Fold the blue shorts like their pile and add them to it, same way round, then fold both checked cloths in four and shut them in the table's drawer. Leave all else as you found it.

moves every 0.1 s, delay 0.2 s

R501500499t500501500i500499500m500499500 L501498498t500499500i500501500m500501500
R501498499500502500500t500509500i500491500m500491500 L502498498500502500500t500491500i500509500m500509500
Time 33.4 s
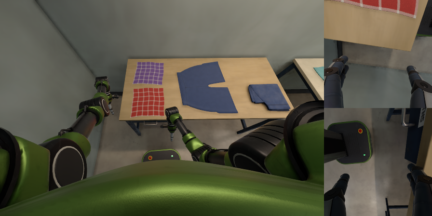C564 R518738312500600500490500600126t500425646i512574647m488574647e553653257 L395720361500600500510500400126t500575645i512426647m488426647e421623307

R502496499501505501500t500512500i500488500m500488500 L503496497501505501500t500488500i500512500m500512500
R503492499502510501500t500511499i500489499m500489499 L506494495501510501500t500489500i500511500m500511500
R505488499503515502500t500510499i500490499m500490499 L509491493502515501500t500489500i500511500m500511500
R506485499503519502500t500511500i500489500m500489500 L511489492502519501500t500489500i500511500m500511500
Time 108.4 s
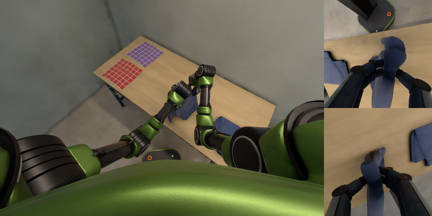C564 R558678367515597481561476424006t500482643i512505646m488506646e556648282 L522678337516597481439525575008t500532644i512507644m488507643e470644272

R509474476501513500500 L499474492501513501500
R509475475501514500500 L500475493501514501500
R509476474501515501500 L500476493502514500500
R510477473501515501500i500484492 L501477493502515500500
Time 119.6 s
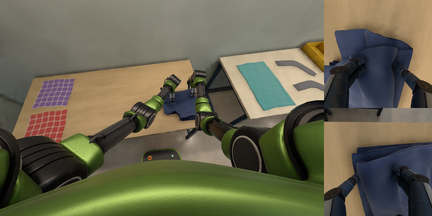C564 R560712391504597478519477404089t500444646i512551648m488550649e556640300 L516711378504597477482523595088t500557646i512452649m488452649e477624302

R497496511m500501499 L496496514i500498499m500497499
R497495511 L496495514i500507502m500506502
R497493511t500501500 L496491511i500507502m500507502
R497490510 L496488508e504476517
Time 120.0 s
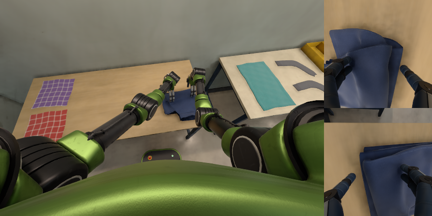C564 R559711396504597478519478404101t500440645i512558647m488559646e556637306 L515711384504597477482523596105t500559645i512438645m488438645e480613311

R498487507 L497486506i500502501e500493505
R498485503 L498484504
R499484500 L498484500
R499483499 L498483498
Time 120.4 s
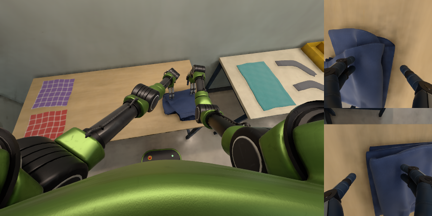C564 R558708398504597478519478404100t500441645i512558647m488559646e556635307 L515707387504597477482523596101t500559645i512441646m488442646e481608314

R499483499 L498482497
R499483499 L498483497
R499484499 L499484498
R499486499 L499485498
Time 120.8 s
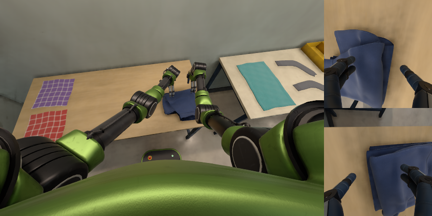C564 R558702399504598478519478404100t500441645i512558647m488559646e556636307 L515701387504597478482523596101t500559645i512442647m488442646e478617309

R499488499 L499488498
R499491499 L498491498
hold
hold
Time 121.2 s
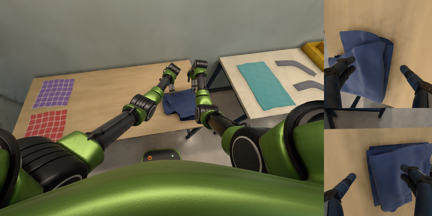C564 R558698399504598478519478404100t500441645i512558647m488559646e556636307 L514697387504597477482523596101t500559645i512442647m488442646e477619307

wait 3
R500499498
L500498497
hold
hold
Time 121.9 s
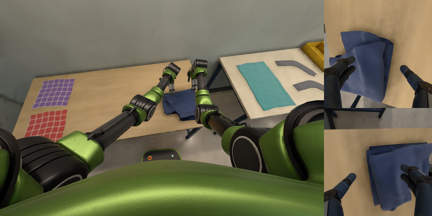C564 R558697399504598478519478404100t500441645i512558647m488559646e556636307 L514697387504597477482523596101t500559645i512442647m488442646e477619307

hold
L498502498t500495500i500504500m500505500
L498506497t500488500i500512500m500513500
L497511496t500487500i500512500m500513500
L497515496500499500500t500488500i500512500m500513500
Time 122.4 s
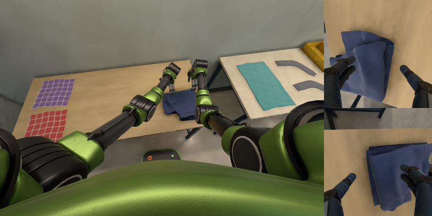C564 R558697399504598478519478404100t500441645i512558647m488559646e556636307 L515697387504597477482523596095t500557645i512444647m488444646e477619307

L497517495t500488500i500512500m500513500
L498518495t500488500i500512500m500512500
L499519495499500500500t500489500i500512500m500506500
L499519495t500494500i500505500m500505500
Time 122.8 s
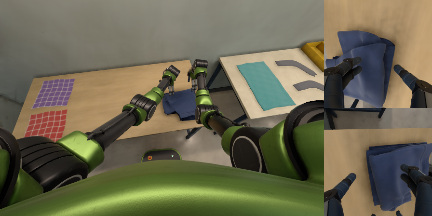C564 R558697399504598478519478404100t500441645i512558647m488559646e556636307 L514703386504597477481523595063t500541645i512459647m488461646e478618308

L499516494i500502500
L498510494t500495499i500504499m500504500
Lt500487497i500511498m500510499
R499498498 Lt500497500i500503500m500502500
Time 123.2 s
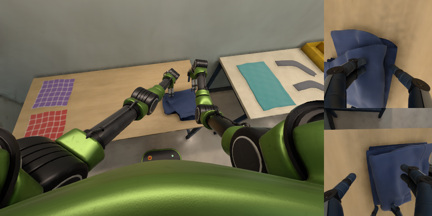C564 R558697399504598478519478404100t500441645i512558647m488559646e556636307 L514710385504597476481524595049t500533645i512467647m488467646e481609313

Lt500504501i500498501m500499500
hold
L498498497
Li500499500e498503499
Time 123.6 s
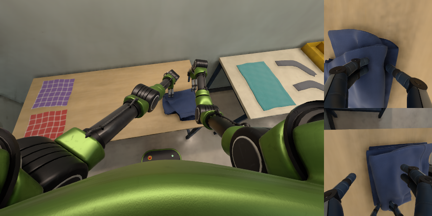C564 R558697399504598478519478404100t500441645i512558647m488559646e556636307 L514710385504597476481524595042t500529645i512471647m488470646e481608314

hold
hold
hold
hold
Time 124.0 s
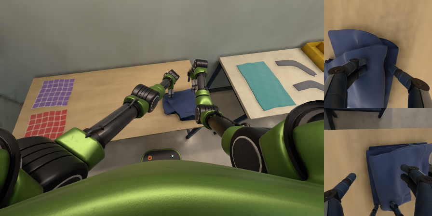C564 R558697399504598478519478404100t500441645i512558647m488559646e556636307 L514710385504597476481524595045t500532645i512469647m488469646e481609313

hold
Le497507496
R499498499 L498497497e495519491
Re500505503 Le492529487
Re500510503 Le492533487
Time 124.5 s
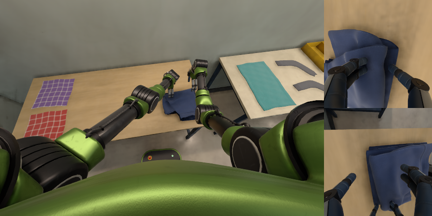C564 R558697399504598478519478404100t500441645i512558647m488559646e556636307 L514710385504597476481524595046t500532645i512469647m488469646e480611312

Re500514503 Le493534489
Re500518504 Le494534491
Re500520504 Le495533493
Re500521505 Le496532494
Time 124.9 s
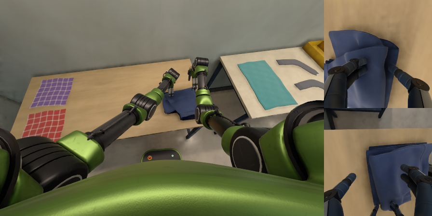C564 R558691399504598478519478404100t500441645i512558647m488559646e556636307 L514704384505597476481524595046t500532645i512469647m488469646e477619307

Re500521505 Le497530496
Re500519506 Le498527498
Re500517506 Le499523499
R499499499e500514506 Le499518500
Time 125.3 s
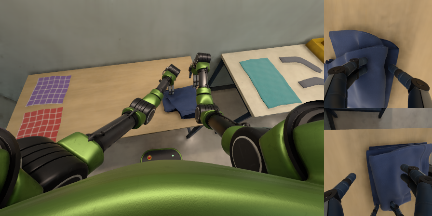C564 R558683399504598478519478404100t500441645i512558647m488559646e556635308 L514696384504597476481524595046t500532645i512469647m488469646e476623304

Re500510505 L499500499e500513501
Le500507502
hold
hold
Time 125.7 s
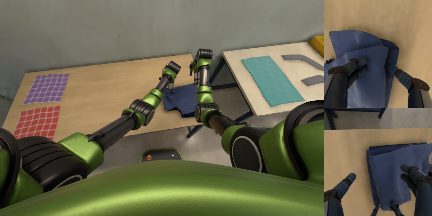C564 R558677399504598478519478404100t500441645i512558647m488559646e556635309 L514690384504597476481524595046t500532645i512469647m488469646e476623303

hold
L499500499
L499502499
L500504499
L500506499
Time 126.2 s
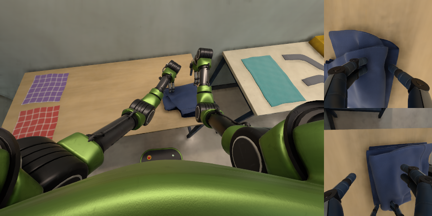C564 R558677399504598478519478404100t500441645i512558647m488559646e556635309 L514690384504597476481524595046t500532645i512469647m488469646e476623304

L500506499
L500506499
L499505499
L499504499
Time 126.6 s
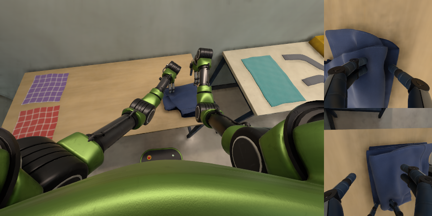C564 R558677399504598478519478404100t500441645i512558647m488559646e556635309 L514693385504597476481524595046t500532645i512469647m488469646e476622304

hold
hold
Lm500500501
Li500501500
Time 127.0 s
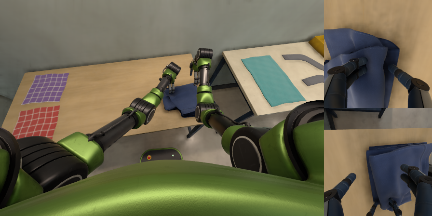C564 R558677399504598478519478404100t500441645i512558647m488559646e556635309 L514694385504597476481524595046t500532645i512469647m488469647e476622305

hold
Lt500496500i500505500m500504500
L499500497t500495500m500506500
L500501495t500495500i500505500
L500501494t500495500i500505500m500506500
L500501494t500495500i500506500m500506500
L500500495t500495500i500505500m500506500
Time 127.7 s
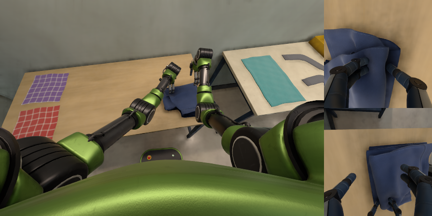C564 R558677399504598478519478404100t500441645i512558647m488559646e556635309 L515694384504597476481524595036t500526645i512473647m488474647e476623304

L500500495t500495500i500506500m500506500
L500501494t500495500i500506500m500506500
L500501494t500495500i500506500m500506500
L500501495t500495500i500506500m500506500
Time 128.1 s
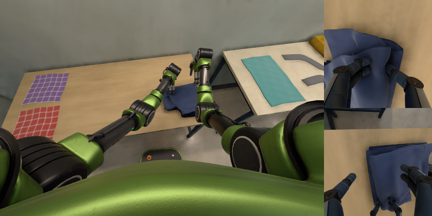C564 R558677399504598478519478404100t500441645i512558647m488559646e556635309 L515694382504597476481524595024t500520645i512479647m488480647e476624303

Lt500495500i500506500m500506500
Lt500495500i500507499m500507499
Lt500494500i500507499m500507499
Lt500498499i500508499m500505499
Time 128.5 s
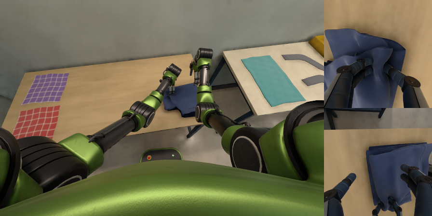C564 R558677399504598478519478404100t500441645i512558647m488559646e556635309 L515694382504597476481524595017t500517646i512482648m488483648e476625302

Lt500494498i500506498m500506498
Lt500488495i500511496m500511496
Lt500482492i500515494m500515494
Lt500483492i500515494m500515494
hold
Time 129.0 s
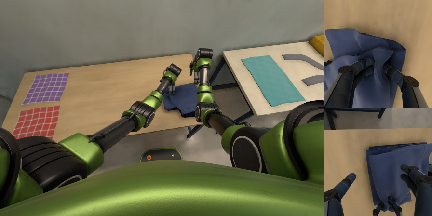C564 R558677399504598478519478404100t500441645i512558647m488559646e556635309 L515694382504597476481524595010t500513645i512485647m488486647e476625302

Lt500488495
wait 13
L499500499
L499496500
L499491501
L499485502
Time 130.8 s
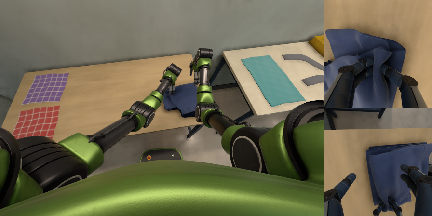C564 R558677399504598478519478404100t500441645i512558647m488559646e556635309 L515694382504597476481525595007t500509643i512485647m488486647e476625302

L498482503
R499499498 L498481503
L497481505
L497483506
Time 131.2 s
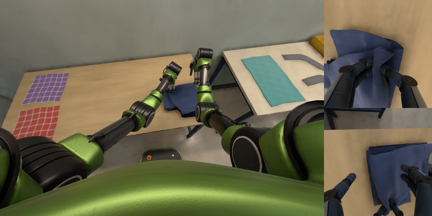C564 R558677399504597478519478404100t500441645i512558647m488559646e556635309 L515689382504597476481524595005t500509643i512487647m488487647e476625302

L497487507
L497491505
L498495503
hold
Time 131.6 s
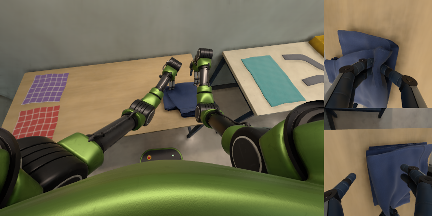C564 R558677399504598478519478404100t500441645i512558647m488559646e556635309 L514684385504597476481524595005t500509643i512487646m488488646e476623304

hold
hold
L499501499
L499505499
L499510500
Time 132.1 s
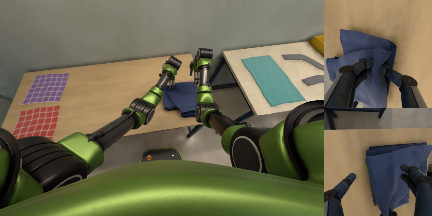C564 R558677399504598478519478404100t500441645i512558647m488559646e556635309 L514684385504597476481524595005t500509643i512487646m488488646e476622304

L498515500
L498517500
L499517500501500499500
L499513500
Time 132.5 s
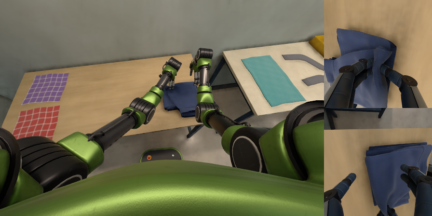C564 R558677399504598478519478404100t500441645i512558647m488559646e556635309 L514688386504597476481524595005t500509643i512487647m488488646e476622305

L499510499
L499505499500500500500
hold
hold
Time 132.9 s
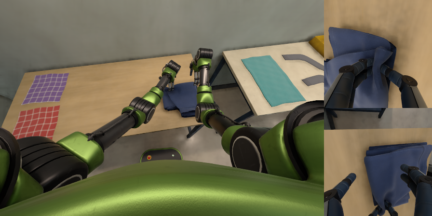C564 R558677399504598478519478404100t500441645i512558647m488559646e556635309 L514692386505597476481524595005t500509643i512487646m488488646e476621306

hold
L498499500t500489495i500512495
L497498502t500500499i500502498m500501498
L496496506t500521503i500482501m500482501
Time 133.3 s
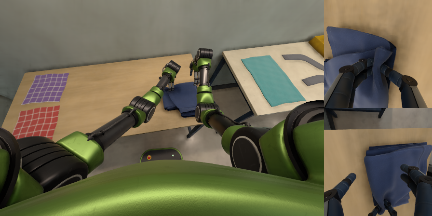C564 R558677399504598478519478404100t500441645i512558647m488559646e556635309 L514693387505597476481524595005t500509643i512487646m488488646e476621306

L496495509t500530503i500475501m500471501
L496494512t500535501i500471501m500471501
L497493512t500522499i500479499m500479499
L496491510i500489499m500490499
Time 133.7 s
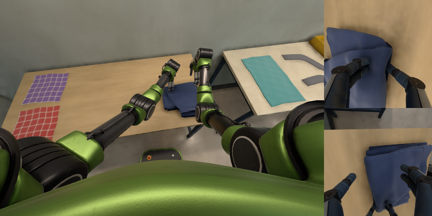C564 R558677399504598478519478404100t500441645i512558647m488559646e556635309 L513691390505597476481524595056t500537647i512465648m488464648e477617309

L497487508
L497485504t500501500
L498484501t500499500
L498484499
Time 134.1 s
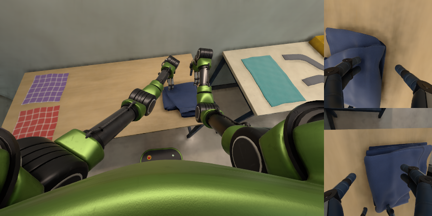C564 R558677399504598478519478404100t500441645i512558647m488559646e556635309 L512688393505597476481524595077t500548645i512454647m488454647e477613312

L499483498
L499483498
L500484497
L499485497
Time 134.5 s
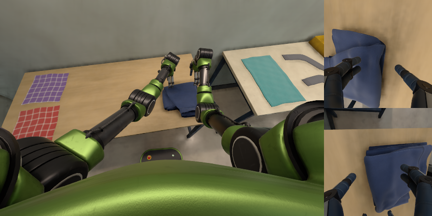C564 R558677399504598478519478404100t500441645i512558647m488559646e556635309 L512682393505597476481524595076t500547645i512454647m488454647e476615311

L499486497
L499489498
L499492498
hold
